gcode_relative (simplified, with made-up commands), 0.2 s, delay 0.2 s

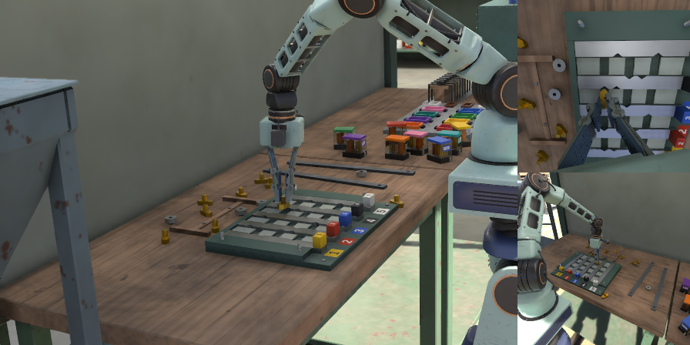R 534 52 950, 2 3 -100, -96 -26 -3, 12. Base. Camera -335 1634 1539, 49 -83 -28, -87 -49 -6

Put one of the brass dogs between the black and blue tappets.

G91 G1 X-0.3 Y-1.8 Z-1.5 A-1.1 B0.1 C0.0 S0.0
